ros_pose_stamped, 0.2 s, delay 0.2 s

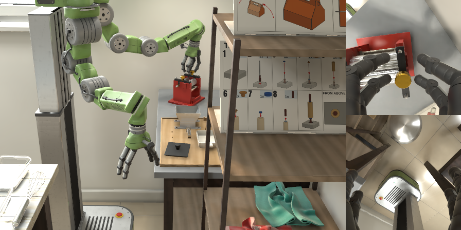R 315 -492 87, 0 0 -100, -76 -65 0, 126, tips 18 -74 147, 18 74 147, -18 74 147, -18 -74 147. L 541 462 171, -12 9 -99, 64 76 -1, 38, tips 18 27 147, 18 -27 147, -18 -26 146, -18 26 146. Base. Camera 429 -1801 869, 1 92 -40, 100 0 2
right_pose: {position: {x: 0.3155, y: -0.4924, z: 0.0871}, orientation: {x: 0.908, y: -0.419, z: 0.002, w: 0.001}}
right_gripper: {position: 0.1261}
right_thumb: {thumb_x: 0.0184, thumb_y: -0.0739, thumb_z: 0.1467}
right_index: {index_x: 0.0184, index_y: 0.0737, index_z: 0.1467}
right_middle: {middle_x: -0.0184, middle_y: 0.0737, middle_z: 0.1467}
right_ring: {ring_x: -0.0184, ring_y: -0.0737, ring_z: 0.1467}
left_pose: {position: {x: 0.5414, y: 0.4617, z: 0.1710}, orientation: {x: -0.342, y: -0.937, z: -0.021, w: 0.069}}
left_gripper: {position: 0.0379}
left_thumb: {thumb_x: 0.0184, thumb_y: 0.0269, thumb_z: 0.1469}
left_index: {index_x: 0.0184, index_y: -0.0270, index_z: 0.1465}
left_middle: {middle_x: -0.0184, middle_y: -0.0264, middle_z: 0.1464}
left_ring: {ring_x: -0.0184, ring_y: 0.0257, ring_z: 0.1461}
base: {forward: 0.0000, left: 0.0000, turn_left: 0.000}

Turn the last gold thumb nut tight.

right_pose: {position: {x: 0.3152, y: -0.4924, z: 0.0872}, orientation: {x: 0.908, y: -0.419, z: 0.002, w: 0.000}}
right_index: {index_x: 0.0184, index_y: 0.0736, index_z: 0.1467}
right_middle: {middle_x: -0.0184, middle_y: 0.0736, middle_z: 0.1467}
right_ring: {ring_x: -0.0184, ring_y: -0.0736, ring_z: 0.1467}
left_pose: {position: {x: 0.5377, y: 0.4468, z: 0.1714}, orientation: {x: 0.117, y: -0.990, z: 0.016, w: 0.071}}
left_gripper: {position: 0.0377}
left_index: {index_x: 0.0184, index_y: -0.0265, index_z: 0.1465}
left_middle: {middle_x: -0.0184, middle_y: -0.0272, middle_z: 0.1467}
left_ring: {ring_x: -0.0184, ring_y: 0.0268, ring_z: 0.1467}
base: {forward: -0.0001, left: -0.0001, turn_left: 0.000}
